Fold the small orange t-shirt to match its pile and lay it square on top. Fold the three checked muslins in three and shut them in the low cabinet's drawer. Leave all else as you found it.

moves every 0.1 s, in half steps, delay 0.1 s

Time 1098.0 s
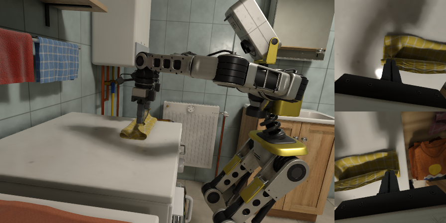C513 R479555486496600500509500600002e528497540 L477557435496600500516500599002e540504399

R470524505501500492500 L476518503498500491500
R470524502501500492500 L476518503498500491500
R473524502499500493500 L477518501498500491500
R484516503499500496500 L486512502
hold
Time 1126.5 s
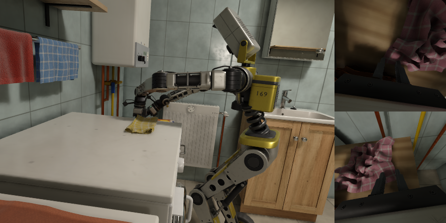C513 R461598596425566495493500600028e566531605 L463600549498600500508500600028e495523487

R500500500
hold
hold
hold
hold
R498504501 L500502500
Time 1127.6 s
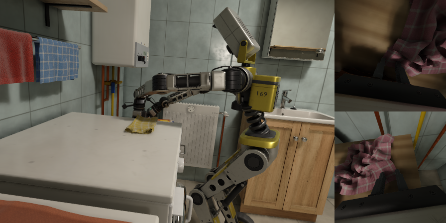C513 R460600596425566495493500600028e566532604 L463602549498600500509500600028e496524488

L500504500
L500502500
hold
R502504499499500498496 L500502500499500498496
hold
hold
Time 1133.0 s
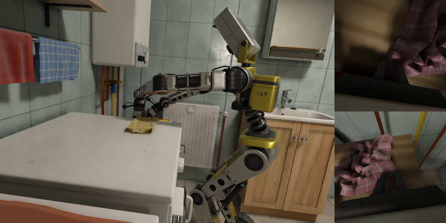C513 R460600596425566495493500600024e566533604 L463602549498600499509501600024e496524489

hold
hold
hold
R502504499500500500496 L498502501500500500496
hold
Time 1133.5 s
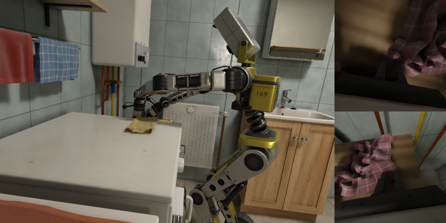C513 R460600596425566495493500600016e566532604 L463602549498600500509501600016e496524489

hold
hold
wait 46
R502504499499500498496 L500502500500500500496
hold
hold
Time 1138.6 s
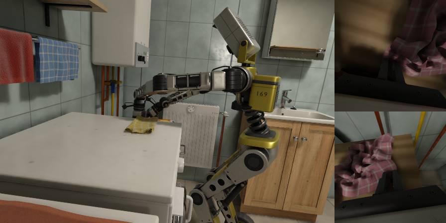C513 R460600595425566495493501600012e566533604 L463602549498600500509500600012e496524489

R500504500 L500502500
hold
hold
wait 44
R502504499502500499497 L498502501500500500497
R502504499502500499505
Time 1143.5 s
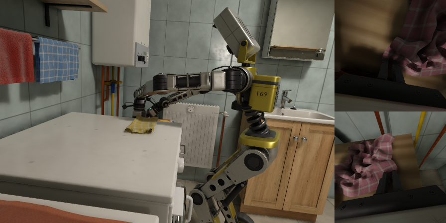C513 R460600595425566495494501600011e566532604 L463602549498600500509500600009e496524489

hold
hold
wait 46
R499504498500500500497 L501502502500500500497
hold
R502504499 L500502500500500500505
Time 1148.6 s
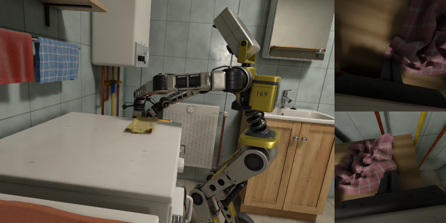C513 R460600595425566495493500600002e566532604 L463602549498600500509500600002e496524489

R502504499499500498504
R502504499499500498495 L498502501500500500495
hold
hold
hold
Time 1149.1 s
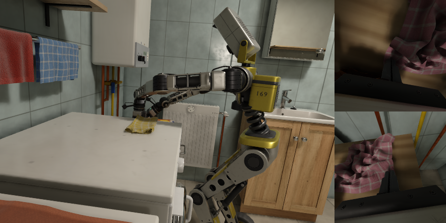C513 R460600595425566495493500600002e566532604 L463602550498600500509500600002e496524489

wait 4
R503480500502504499500 L497474500501500504500
R504454499502508499500 L493444498502502509500
R506436500500510500500 L492430497502502511500
R507438502500510500500 L493432498501502510500
R507434502500508500500 L496430495502502514500
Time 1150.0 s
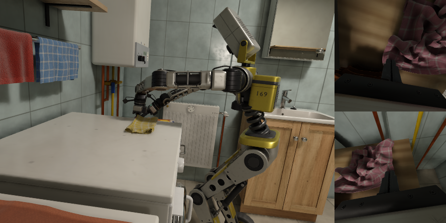C513 R461590595425566499499500600002e567524609 L462591549491600501510500600002e494516484

R510426499501506502500 L499424493503502519500
R511422501500504503500e517446525 L502424493503500521500
R511424501500504503500 L502424496500500521500
R510426499500504503500 L502424496501500520500
R510426499500504503500 L503424495503500521500
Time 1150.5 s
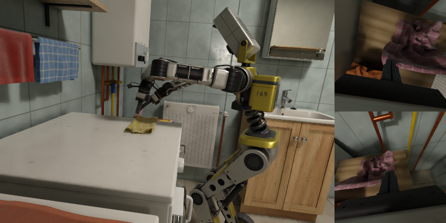C513 R464568595424564504505500600002e572511615 L462568548472596503511500599002e493504476

R510426499500504503500 L503428495503500519500
R511430501500504500500 L505432496502500514500e506460492
R511432501500504500500 L503432497501500513500
R511432501e515456505 L506432498501498513500
R511432501501504502500 L506432498501498513500
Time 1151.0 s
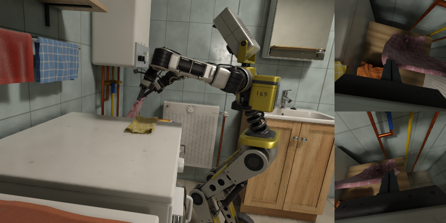C513 R467551595423563506507500600002e576500618 L463551547459591505511499599002e495494472

R511432501501504502500 L506432498501500513500
R511432501501504502500 L506432498501500513500
R510436499500504500500 L503438497499500511500
R506460500 L503462497498500507500
L502488499500500503500
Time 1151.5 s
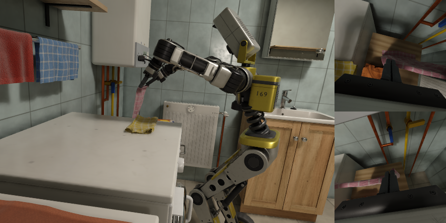C513 R470533594423563508511500599002e579492619 L465533547449586506511500599002e497487471

hold
hold
L499500498
hold
hold
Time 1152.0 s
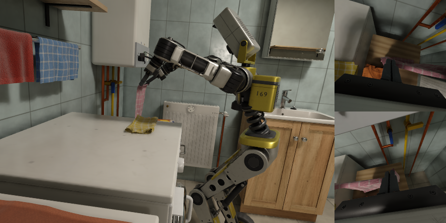C513 R470533595423563508511500599002e579492619 L465532547448585506511499599002e497487471

hold
hold
hold
hold
hold
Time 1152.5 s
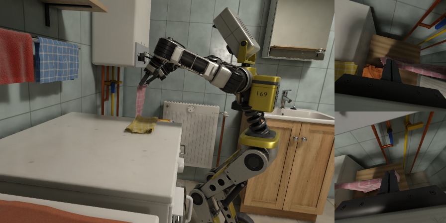C513 R470533594423563508511500599002e579492619 L465532547448585506511499599002e497487471

hold
hold
hold
hold
hold
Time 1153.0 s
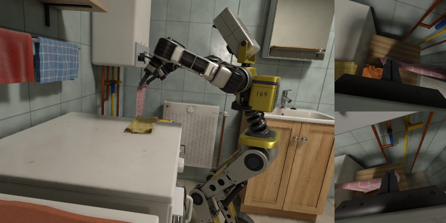C513 R470533594423563508511500599002e579492619 L465532547448585506511499599002e497487471

hold
hold
hold
hold
R507472502501500502500 L506472498498500504500
R514442501501500504500e518468503 L513442497499500508500
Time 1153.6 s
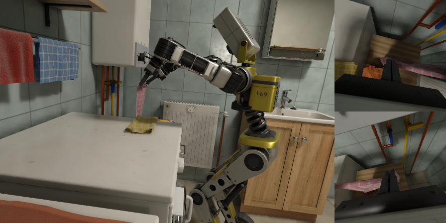C513 R470531594422562508510500599002e579491619 L465530546447585506511500599002e498486471

R520426501501502504500 L519428497501500510500
R518428500501502504500 L517430498501500510500
R516432500 L516432497501498510500e517464498
R517430501501500504500 L516432497501498510500e518462500
R517428501501500504500 L517430496501500510500
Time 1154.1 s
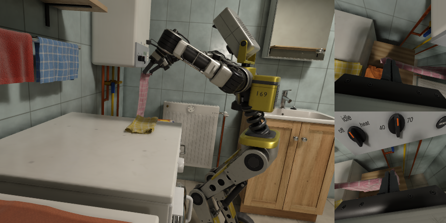C513 R475512594420559509511500599002e585482619 L470511546439579507511499599002e502477471

R520430499500502503500 L517432496499502508500
R537442494500506497500 L527444492497506500500
R553454488499508490500 L539456487496510493500
R561458484498510486500 L544460483497512487500
R562460483498512486500 L544460483497512487500
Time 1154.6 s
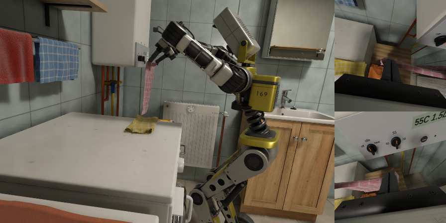C513 R486497591423563512515500599002e591474619 L478496544441580510518500598002e505471469

R563460485498512486500 L542460485497512487500
R565460483498510486500e529462488 L544462486495512485500
R565460483498510486500 L545460485495514485500e522472486
R562462483498512486500 L544462483495514485500e525470483
R551474474495514485500 L527474479495516485500e514486483
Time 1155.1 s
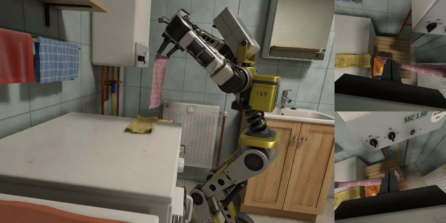C513 R505485586434573518526501596002e598465616 L491485539454588515531500595002e510465465

R538486464495516485500 L509488477493520485500e507496481
R528494459494518484500 L498494473491522487500e506496479
R530494458494518484500 L499494474491522487500e504498480
R530492458494516487500 L500492476491522487500e505498485
R530492458494516487500 L500492476491520487500e507496486
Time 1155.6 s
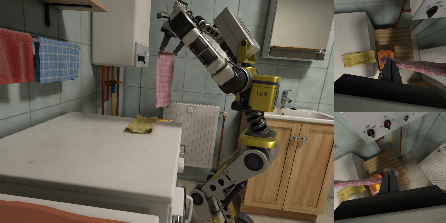C513 R513483575447582523541501591002e597458607 L492483533469594515550502587002e512464460

R530492458493516485500 L500492473491520487500e505498488
R530492458493516485500 L502494475491522487500e505498488
R530494458493516485500 L502494475491522487500e508494488
R530494458493516485500 L502492475492520488500e511492491
R530492458494516487500 L500492473492520488500e509492492
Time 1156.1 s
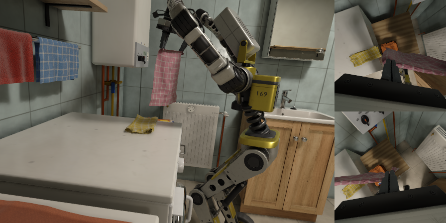C513 R521481565461589523553501585002e594454597 L492481526482598513565502576002e514463457

R528492462494516487500 L499492474492520488500e505496496
R517494477498510491500 L500494484495512491500
L498500494497504497500
R503500503
hold
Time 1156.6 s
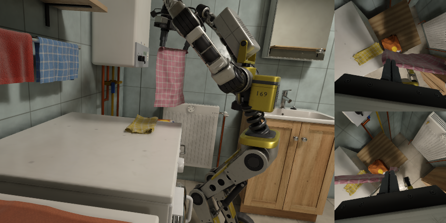C513 R524480559468592524560500580002e592452592 L492480523490599511572500569002e514462457

L499500498
B499500497
B497500490
B495500482
B492500473
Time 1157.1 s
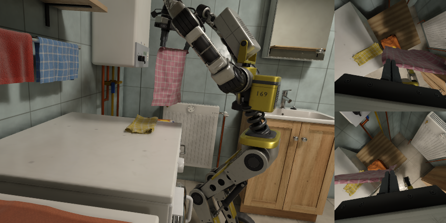C513 R527480561469592525562500579002e596452592 L494480526490599511574499567002e514462459

R501502504 L498502501 B490500465
B488501457
B485501449
B483501443
R504500505500502500500 L500500500 B482501437
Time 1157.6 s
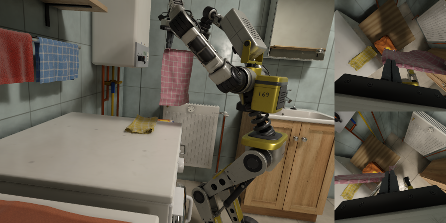C513 R542480570474592530574500567002e615452589 L503480541492599513584500554002e512462472

B481501432
B479501427
B478501423
B477502421
B477502419
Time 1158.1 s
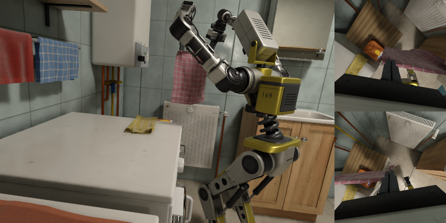C513 R570480578483592535590501543002e645452576 L525480561496599514596500528002e513462493

B476502418
L498500501 B476502418
B477502420
B478502422
B479501424
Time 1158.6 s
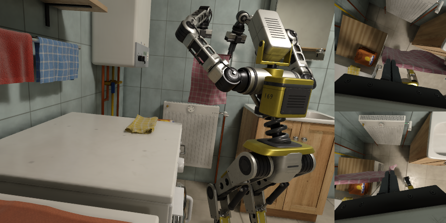C513 R601480578494592539599500514002e673452553 L553480576501599515600500498002e521462514

B479501428
B480501433
B482501438
L496502501 B484501444
B486501451
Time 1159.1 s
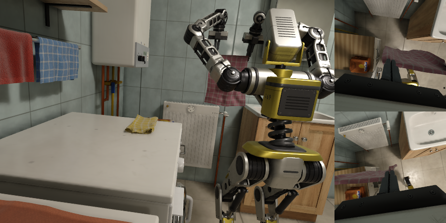C513 R627480571505592539599500487002e689452530 L580480581505599514596500472002e533462528

R501500502 B488501459
B491500466
L496502501 B493500475
R501502502499498498500 B495500483
L496500501 B498500492
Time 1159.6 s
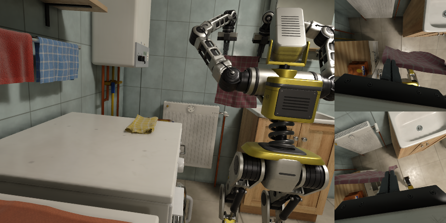C513 R636480566508592538597500478002e694452517 L590480581506599514593500462002e539462534

B495500498
B484500499
B470500498
B457500496
B447500496
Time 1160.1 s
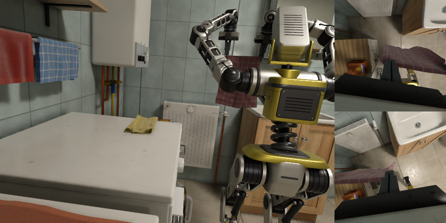C513 R635480555509592538597500477002e693452505 L589480570506599513592499461002e537462524

B441500495
B439500495
B441501495
B447501496
B456500496
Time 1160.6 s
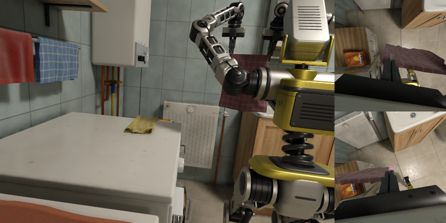C513 R631480523510592538597500475002e688452473 L586479539506599514592500460002e533462494

B468500497
B481500498
B494500500
B501500505
B502500511
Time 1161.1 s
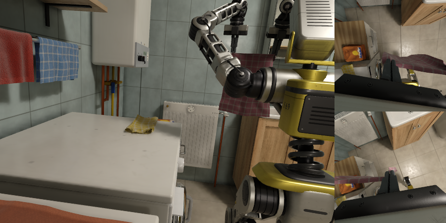C513 R630480514510592538597500475002e687452464 L584480530506599514592500460002e532462485

B501500516
B501500522
B501500528
L497502503 B501500534
R501500502 B502500540
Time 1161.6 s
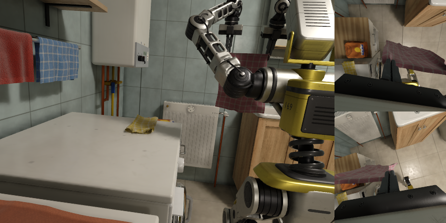C513 R620480516505592539599500486002e682452470 L573480527505599514595500470002e526462478

B503500545
L496502501 B503500550
B503500555
B503500560
B503500564
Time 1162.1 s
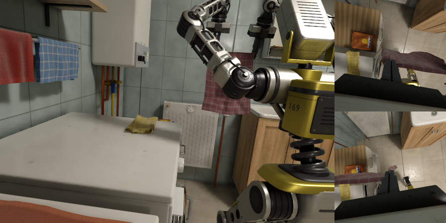C513 R602480516498592539600500504002e671452484 L554480518502599515599499487002e516462460

R501500502 B504501567
B504501571
B504500574
B505500577
B505500580
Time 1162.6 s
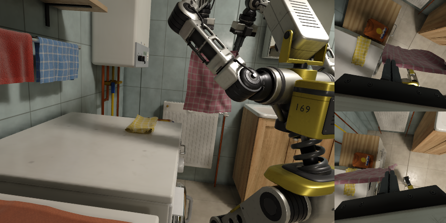C513 R577480510488592537595500530002e651452498 L530480499498599515599499515002e509462433

B505500582
B505500583
L499500498 B505501584
B505501585
B505501585
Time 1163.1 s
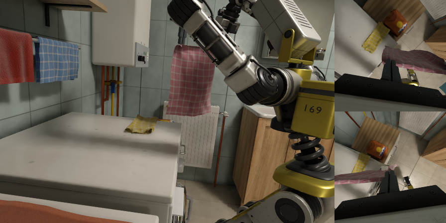C513 R550480495477592532581500559002e625452507 L509480470494599514589499545002e510462401

B504500585
B504500585
B505500584
B505500582
B505501580
